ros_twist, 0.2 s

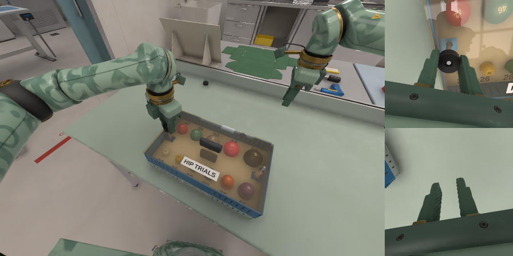R 611 -253 161, 0 -1 -100, 94 -33 0, 24. L 479 134 107, 0 0 -100, -63 -78 0, 29. Base. Camera 192 11 456, 64 9 -76, 14 -99 0

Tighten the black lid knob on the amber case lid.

right_twist: {linear: {x: 0.000, y: 0.000, z: 0.000}, angular: {x: 0.00, y: 0.00, z: 0.00}}
right_gripper: {position: 0.024}
left_twist: {linear: {x: 0.000, y: -0.005, z: 0.000}, angular: {x: 0.00, y: 0.00, z: 0.06}}
left_gripper: {position: 0.001}
cmd_vel: {linear: {x: 0.000, y: 0.000}, angular: {z: 0.00}}
